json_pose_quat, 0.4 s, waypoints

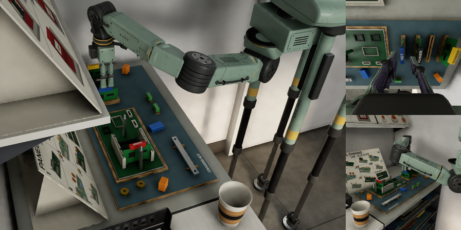R 721 -190 124, 0 0 -100, 0 -100 0, 32. Base. Camera 1024 915 932, -36 -68 -64, -91 41 8
{"arm": {"position": [0.721, -0.190, 0.124], "rotation": [0.000, 1.000, -0.001, -0.002], "gripper": 0.032}, "base": [0.000, 0.000, 0.000]}

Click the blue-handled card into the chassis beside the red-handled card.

{"arm": {"position": [0.722, -0.189, 0.098]}}
